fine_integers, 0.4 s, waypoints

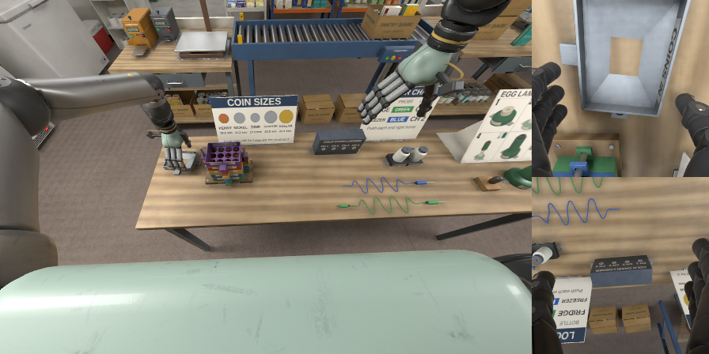R 483 -340 1144, 0 0 -100, 0 100 0, 126, tips 0 -75 145, 23 74 147, 0 74 147, -23 74 147. L 613 334 833, -5 2 -100, 99 -13 -5, 109, tips 0 64 145, 23 -63 147, 0 -62 147, -23 -62 147. Base. Camera 124 -3 1442, 52 -2 -86, -4 -100 0
48270,-33975,114403,-9,-31395,-1,12610,0,-7533,14508,2303,7367,14672,0,7367,14672,-2303,7368,14672,61281,33372,83339,-23214,-20435,347,10896,0,6417,14472,2303,-6261,14681,0,-6248,14686,-2303,-6218,14684,0,0,0

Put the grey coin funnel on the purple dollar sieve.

48233,-33986,114390,-7,-31391,-25,12610,0,-7528,14510,2303,7360,14675,0,7360,14675,-2303,7360,14675,61350,33269,80710,-23235,-20424,456,10931,0,6421,14474,2303,-6263,14681,0,-6250,14685,-2303,-6292,14671,1,-3,2
